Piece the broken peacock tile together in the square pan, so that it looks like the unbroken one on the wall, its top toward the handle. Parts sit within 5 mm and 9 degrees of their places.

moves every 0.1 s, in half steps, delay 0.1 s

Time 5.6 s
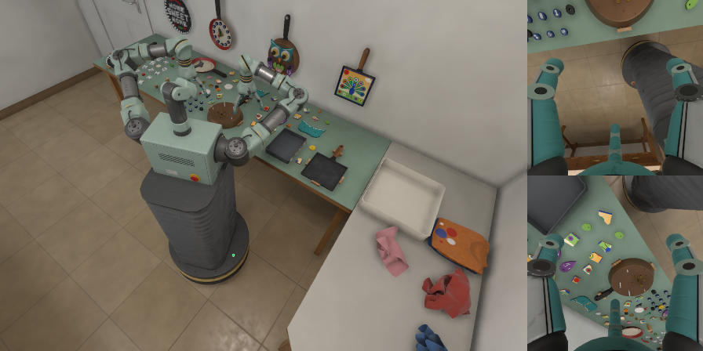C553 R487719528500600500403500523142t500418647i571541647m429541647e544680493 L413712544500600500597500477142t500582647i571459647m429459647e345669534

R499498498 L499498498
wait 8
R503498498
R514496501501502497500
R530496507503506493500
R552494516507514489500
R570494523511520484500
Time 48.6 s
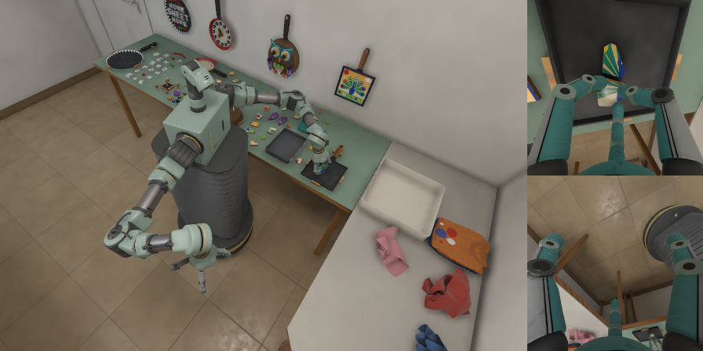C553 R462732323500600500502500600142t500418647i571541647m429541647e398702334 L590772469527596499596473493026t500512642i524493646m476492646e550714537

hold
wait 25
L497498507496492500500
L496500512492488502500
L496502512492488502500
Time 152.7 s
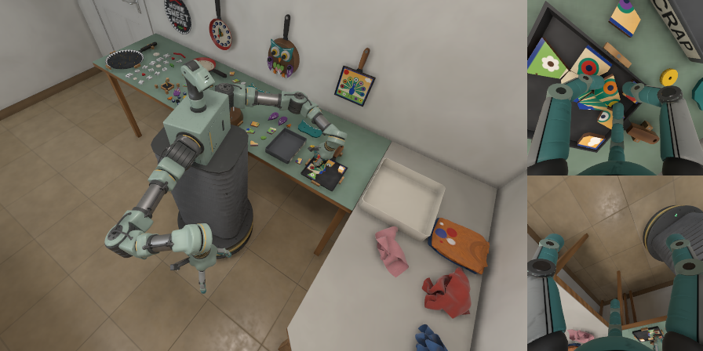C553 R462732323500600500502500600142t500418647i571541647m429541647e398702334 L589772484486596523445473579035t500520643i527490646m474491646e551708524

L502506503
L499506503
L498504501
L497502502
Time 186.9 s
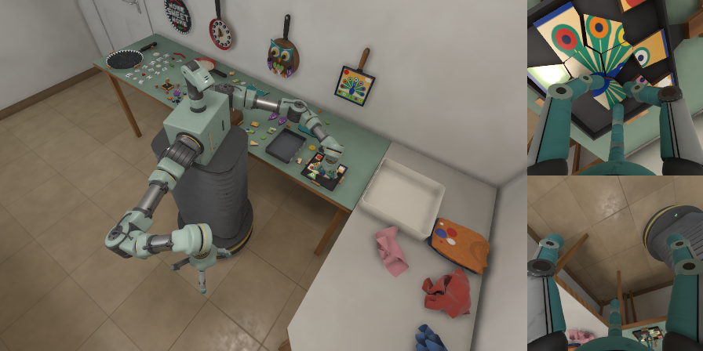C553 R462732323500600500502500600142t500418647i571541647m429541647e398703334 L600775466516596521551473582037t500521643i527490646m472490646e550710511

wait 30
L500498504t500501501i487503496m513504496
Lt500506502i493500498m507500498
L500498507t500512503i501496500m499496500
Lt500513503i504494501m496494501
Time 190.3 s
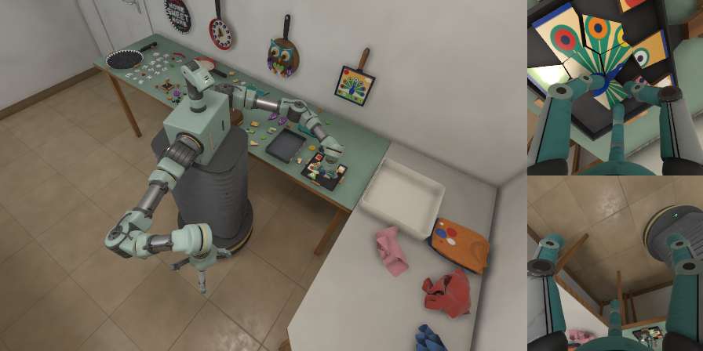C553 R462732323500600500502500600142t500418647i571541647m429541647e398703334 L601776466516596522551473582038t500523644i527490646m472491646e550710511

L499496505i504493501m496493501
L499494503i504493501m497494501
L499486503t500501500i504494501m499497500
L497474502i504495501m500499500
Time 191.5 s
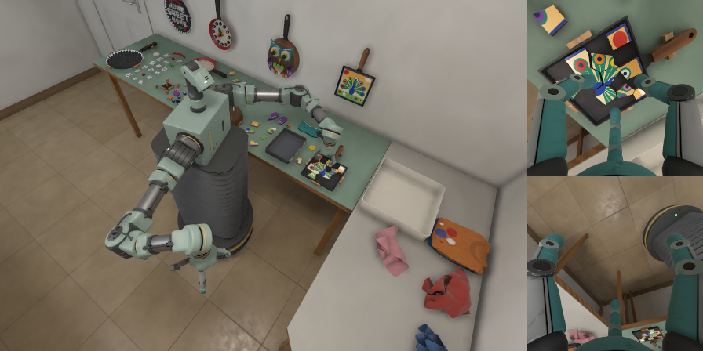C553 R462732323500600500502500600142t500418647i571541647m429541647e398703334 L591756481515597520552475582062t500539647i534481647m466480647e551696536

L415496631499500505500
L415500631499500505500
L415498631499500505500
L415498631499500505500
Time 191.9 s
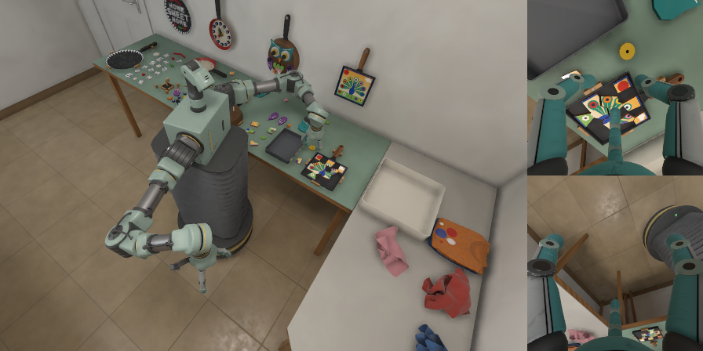C553 R462732323500600500502500600142t500418647i571541647m429541647e398703334 L578755501513597519553477582062t500539647i534481647m466480647e546697556

L415498631
L415500631499500505500
L415500631499500505500
L415498631499500505500
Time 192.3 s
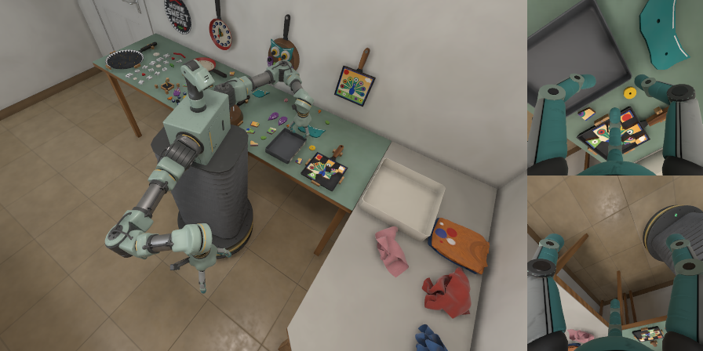C553 R462732323500600500502500600142t500418647i571541647m429541647e398703334 L563755525511598518553479582062t500539647i534481647m466480647e532697580

L415498631498498504500
L417498630498500504500
L417498630499500505500
L416498628
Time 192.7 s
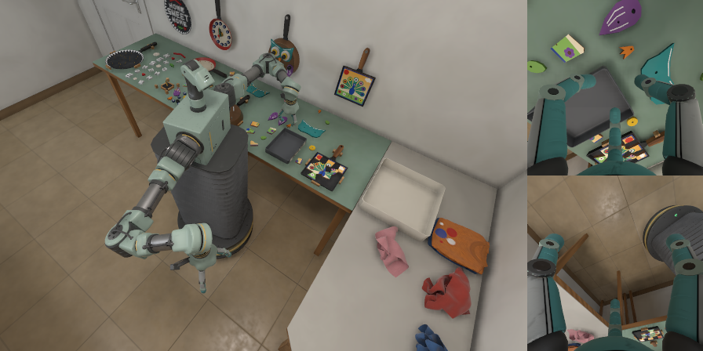C553 R462732323500600500502500600142t500418647i571541647m429541647e399703334 L547755548508598516553482583062t500539647i534481647m466480647e510700601

L414498629500500504500
L414498629500500504500
L414500629499500505500
L417498630e341510519
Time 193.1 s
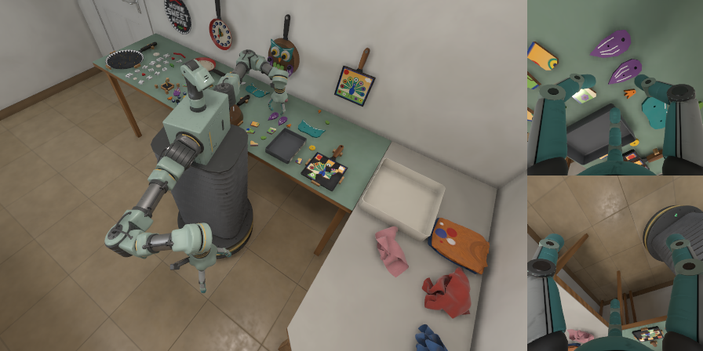C553 R462732323500600500502500600142t500418647i571541647m429541647e399702334 L532755571506599516554484582062t500539647i534481647m466480647e481703613

L417498630498500504500e343508506
L416498628e354500495
L416498628499500503500e365494486
L414500629500500504500e383488480
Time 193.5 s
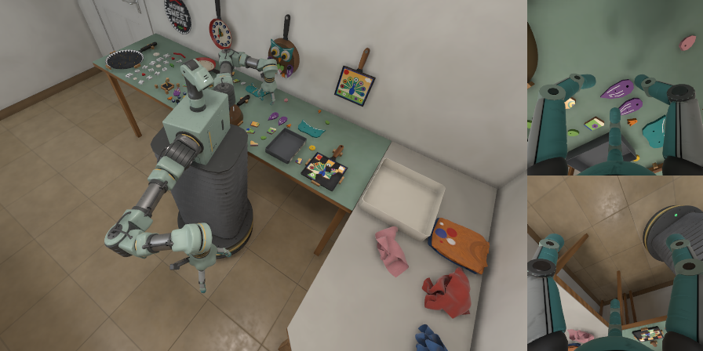C553 R462732323500600500502500600142t500418647i571541647m429541647e399702334 L515755597503599514555487583062t500539647i534481647m466480647e445705614

L415498631500500504500e399486477
L416498628500500504500e413482476
L416498628499500503500e426480475
L416498628499500503500e443484479
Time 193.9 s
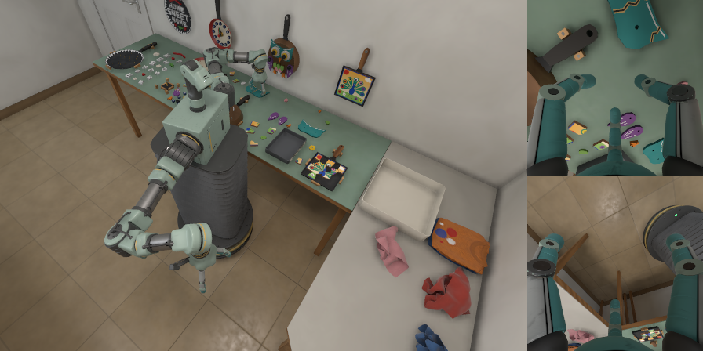C553 R461732323500600500502500600142t500418647i571541647m429541647e399702334 L502755618501599513555489583062t500539647i534481647m466480647e432703611

L415498631499500503500e456484482
L417498630500500504500e471484487
L416498628500500504500e487480494
L415498626499500505500e499482498
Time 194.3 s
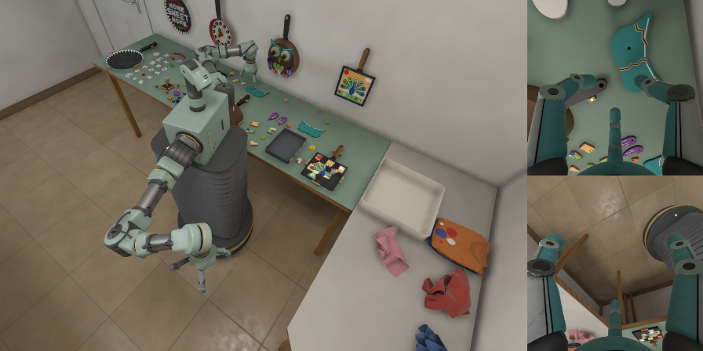C553 R461732323500600500502500600142t500418647i571541647m429541647e399702334 L487755641499599512555491583062t500539647i534481647m466480647e423700608

L419498621e513486506
L427500614499500503500e521494508
L436498599499500503500
L446498584
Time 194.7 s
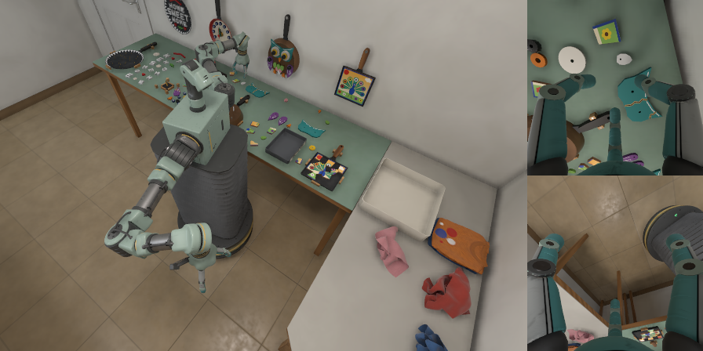C553 R461732324500600500502500600142t500418647i571541647m429541647e399702334 L470755665497599510555493583062t500539647i534481647m466480647e425697609

L459498564
L470498546502500503500
L482498525
L492498510
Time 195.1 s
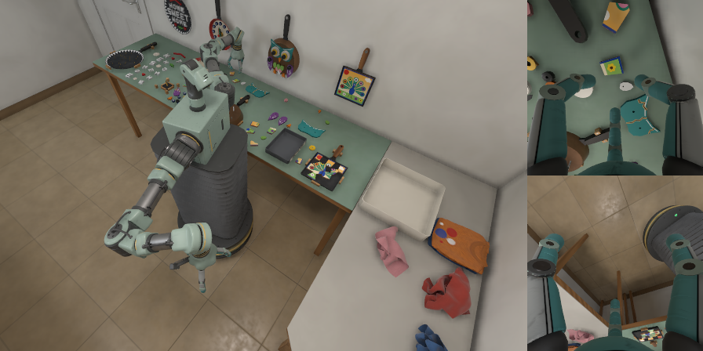C553 R461732324500600500502500600142t500418647i571541647m429541647e399702334 L463755676495599510555494583062t500539647i534481647m466480647e430696610

hold
L498498501
hold
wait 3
L501500497
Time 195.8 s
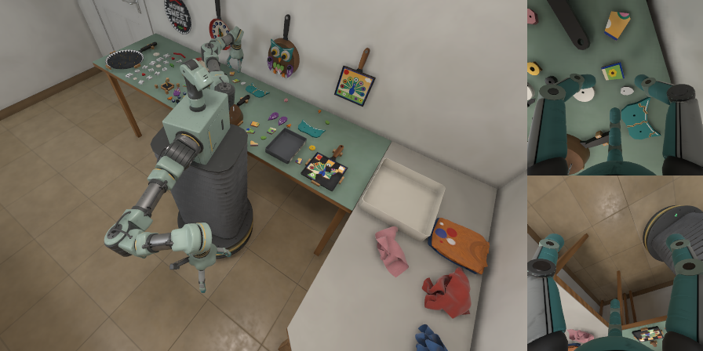C553 R461732324500600500502500600142t500418647i571541647m429541647e399702334 L462755678494599511555494583062t500539647i534481647m466480647e431696611

L502500496
hold
hold
hold
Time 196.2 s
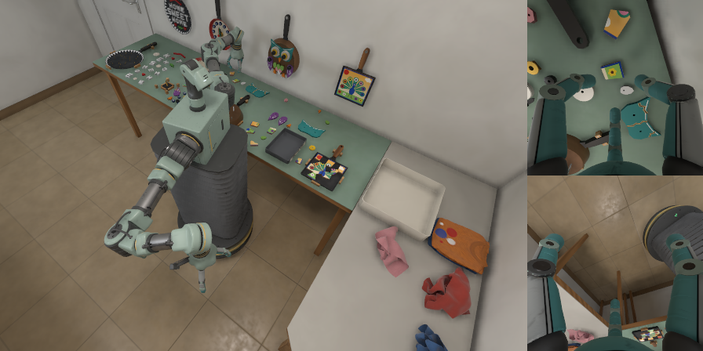C553 R461732324500600500502500600142t500418647i571541647m429541647e399702334 L463755677494599511555494583062t500539647i534481647m466480647e431696611

L497506502500494500500t500496500i497502500m503502500
L495514503502484499500t500496499i495503499m504503499
L493520504504466500500t500497500i497501500m503502500
L493520504508448498500t500499500
L491520505511434498500e495530499
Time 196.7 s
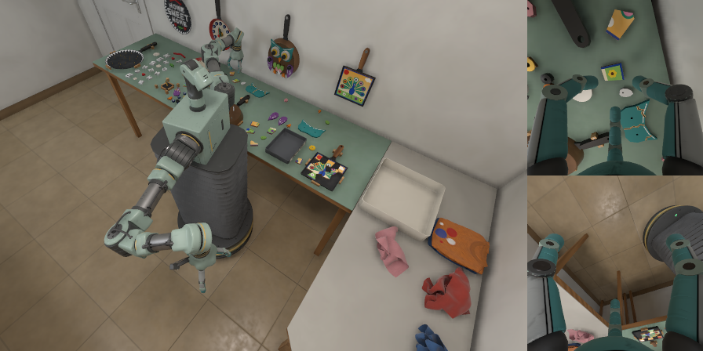C553 R461732324500600500502500600142t500418647i571541647m429541647e399702334 L462758678493599511544493590054t500535647i530482647m469483646e431698611

L493522504512424497500
L493522504514418496500
L493520504516416495500
L493520504517416494500
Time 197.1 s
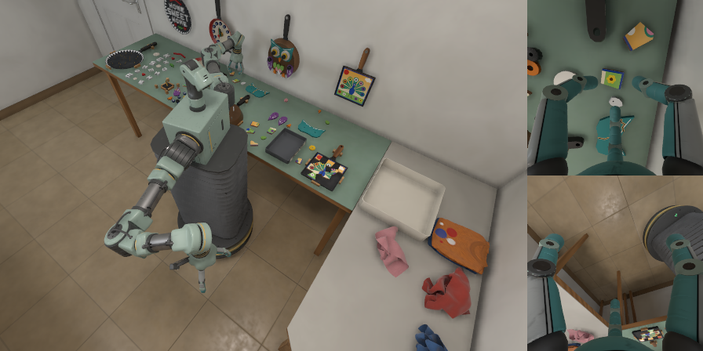C553 R461732324500600500502500600142t500418647i571541647m429541647e399702334 L461762679490598514504486599054t500535647i530482647m469483647e430703611

L493520504517418494500
L493522504517426494500e500514500
L495522503516434495500e503504501
L495520503512452497500e503504501
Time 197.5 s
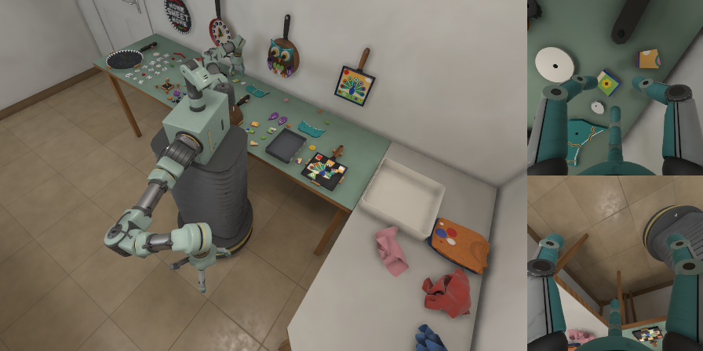C553 R461732324500600500502500600142t500418647i571541647m429541647e399702334 L460766679485597519455476586054t500535647i530482647m469483647e430707610

L495518503510468497500e500510500
L495514503505484497500
hold
hold
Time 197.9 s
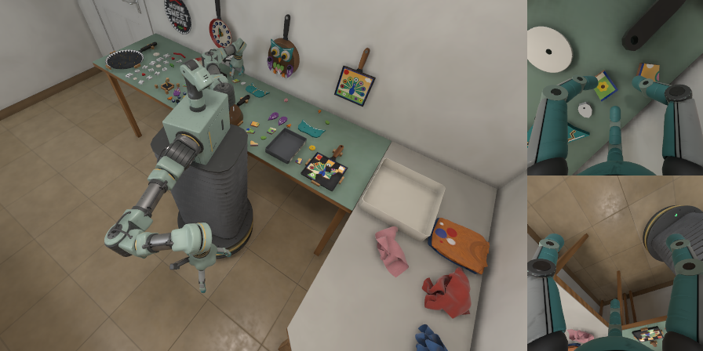C553 R461732324500600500502500600142t500418647i571541647m429541647e399702334 L459769680482596521435472571054t500535647i530482647m469483647e430708610

hold
L500506500498500501500
L500516500
L500526500
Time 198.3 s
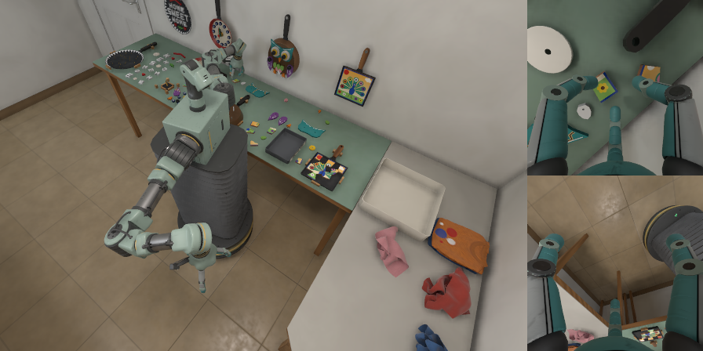C553 R461732324500600500502500600142t500418647i571541647m429541647e399702334 L459771680481596520435473571054t500535647i530482647m469483647e431709611

L500528500
L498526501
L498522501t500495500i496503500m504502500
L498514501t500488500i489507500m511506500
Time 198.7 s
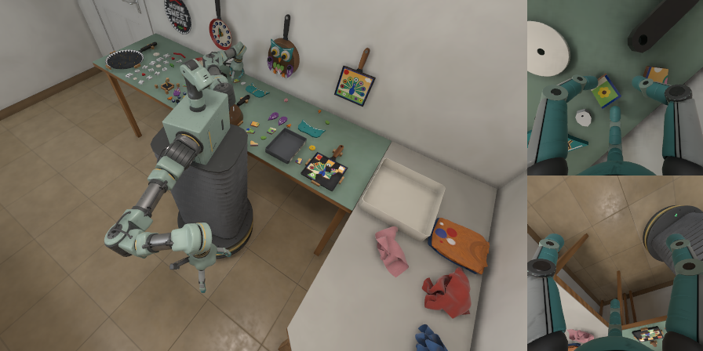C553 R461732324500600500502500600142t500418647i571541647m429541647e399702334 L459775680481596520435473571054t500535647i530482647m470483647e431711610

L499508498t500488500
L499502498t500496499i495503498m505503498
Lt500497497i490504495m510504495
Lt500494496i485506493m515506493
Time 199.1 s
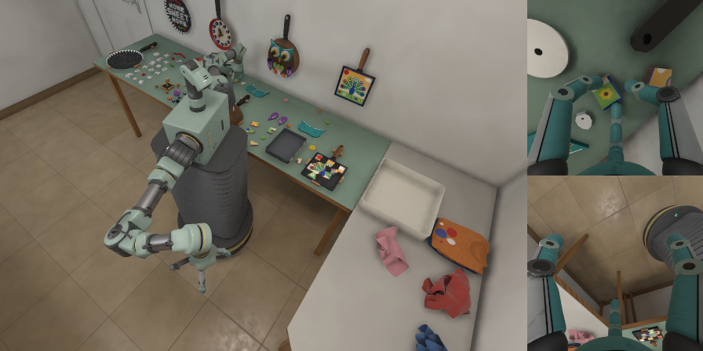C553 R461732323500600500502500600142t500418647i571541647m429541647e399702334 L459777680482596520435473571039t500524646i526487647m473487647e431712610

hold
hold
Lt500499500
L500498500
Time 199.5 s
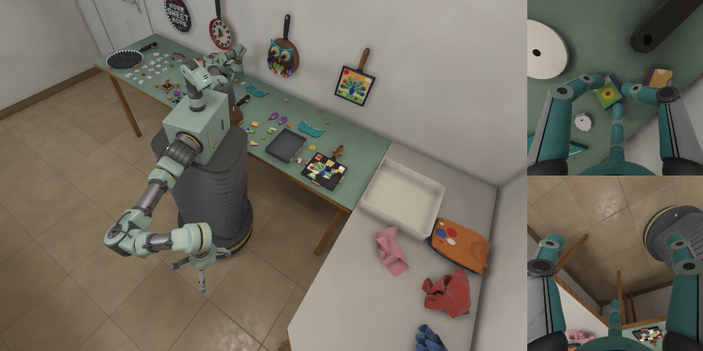C553 R461732324500600500502500600142t500418647i571541647m429541647e399702334 L459777680481596520435473571034t500518643i526490646m473490646e431713610

hold
L500494500
L500486500
L498474501
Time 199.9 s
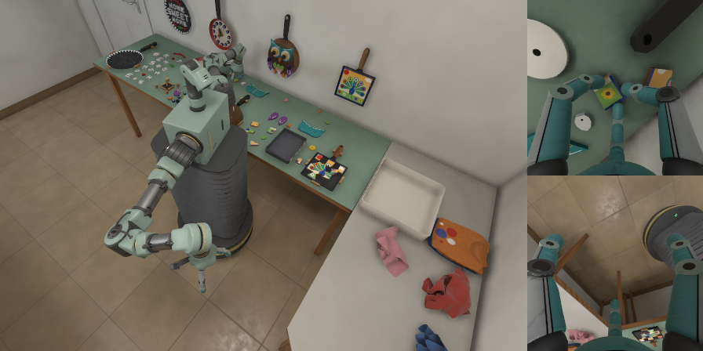C553 R461732324500600500502500600142t500418647i571541647m429541647e399702334 L459777680481596520435473571034t500518643i526490646m473490646e431713610

L498464501
L499458498
L499458498
L499470498
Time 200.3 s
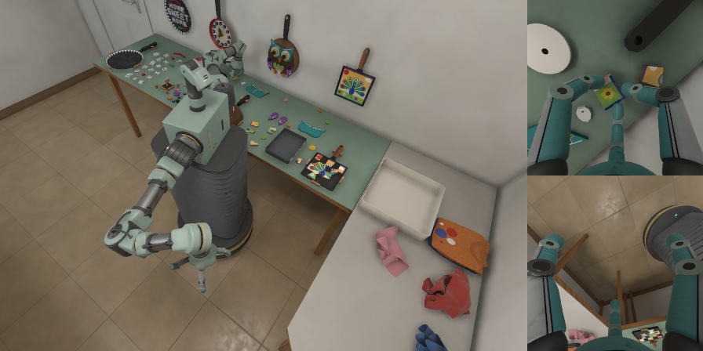C553 R461732324500600500502500600142t500418647i571541647m429541647e399702334 L459771680482596520435473571034t500518643i526490646m473490646e431709611

hold
hold
hold
L498498501
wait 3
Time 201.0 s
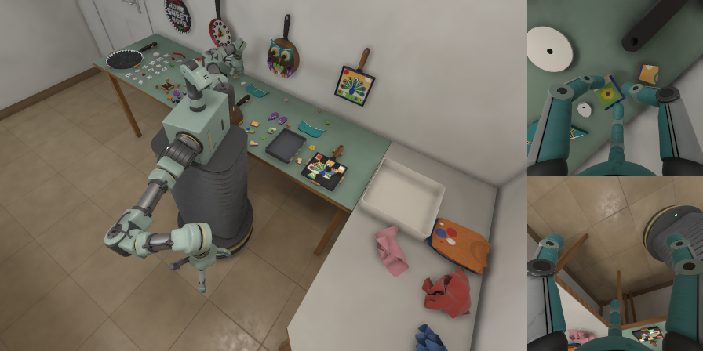C553 R461732324500600500502500600142t500418647i571541647m429541647e399702334 L459768680481596520435473571034t500518643i526490646m473490646e430707611

L500498500
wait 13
L498496501
L498482501
L500464500
L499444498
L499430498
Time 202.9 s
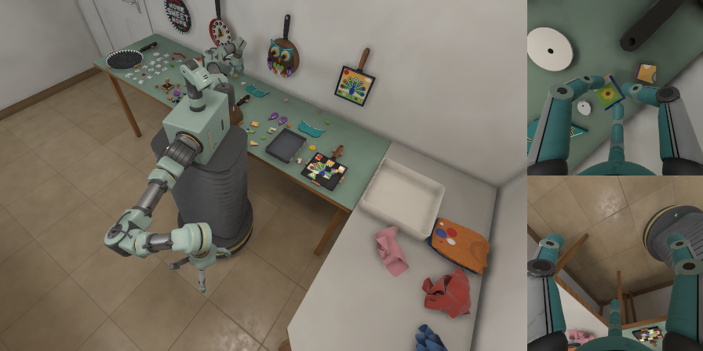C553 R461732324500600500502500600142t500418647i571541647m429541647e399702334 L459766680481596520435473571034t500518643i526490646m473490646e431705611

L497430499
L500440500
L500462500
L500482500
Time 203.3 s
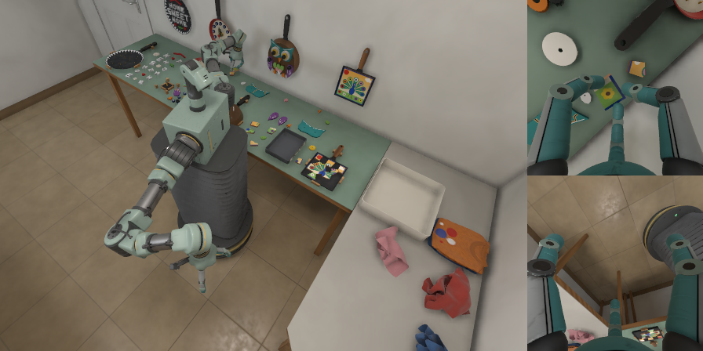C553 R461732324500600500502500600142t500418647i571541647m429541647e399702334 L459754680481596520435473571034t500518643i526490646m473490646e430697611

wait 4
L497498499
hold
L497498499
hold
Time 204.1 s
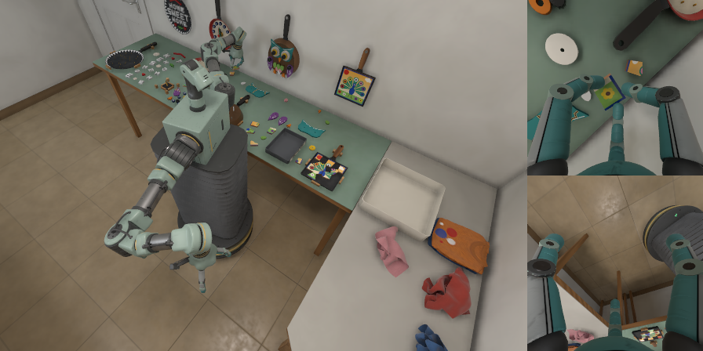C553 R461732324500600500502500600142t500418647i571541647m429541647e399702334 L459752680481596520435473571034t500518643i526490646m473490646e430695610

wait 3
B501498500
B504491500
B511479499
B517465499
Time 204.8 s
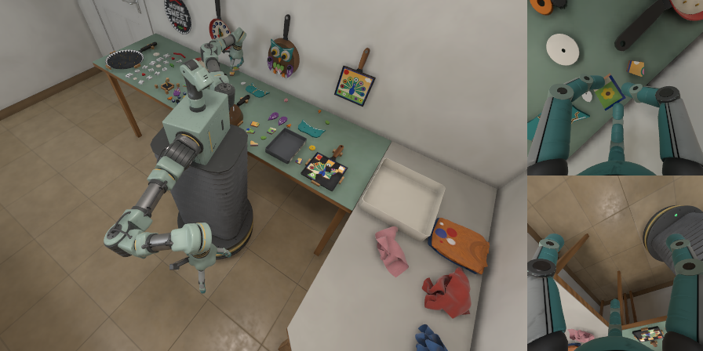C553 R462731321500600499502501600142t500418647i571541647m429541647e399702330 L459754678482596519435473571034t500518643i526490646m473490646e431695606

B523454499
B526447499
B527445498
B526447498
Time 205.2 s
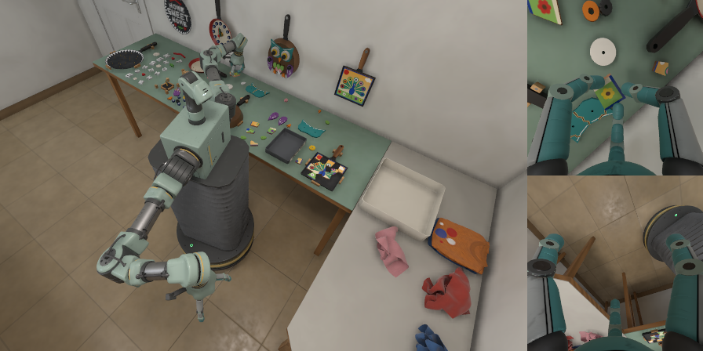C553 R464733295500600501503499600142t500418647i571541647m429541647e401703307 L463751652482596521436472571034t500518643i526490646m473490646e434695583

B523453499
B518463499
B512475499
B505489500
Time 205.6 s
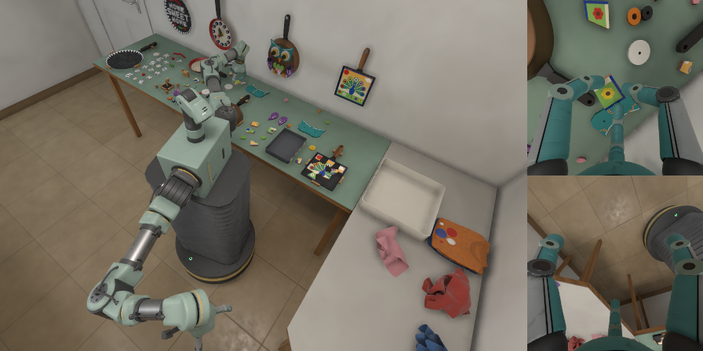C553 R466733278500600501503499600142t500418647i571541647m429541647e403702291 L466751635482596521436472572034t500518643i526490646m473490646e436695568

hold
hold
hold
hold
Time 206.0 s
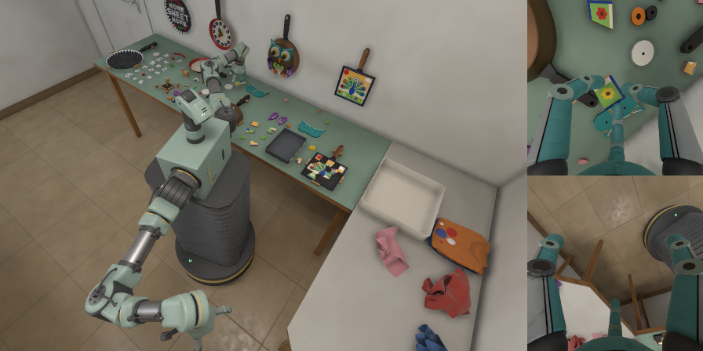C553 R466731279500600500503500600142t500418647i571541647m429541647e403702288 L465753635482596520436473572034t500518643i526490646m473490646e437696565

hold
hold
hold
hold
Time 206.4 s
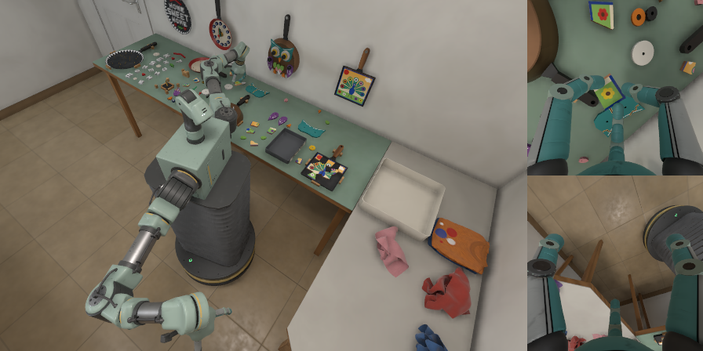C553 R466732277500600500503500600142t500418647i571541647m429541647e403702288 L465752634482596520436473572034t500518643i526490646m473490646e437695565

hold
hold
hold
hold
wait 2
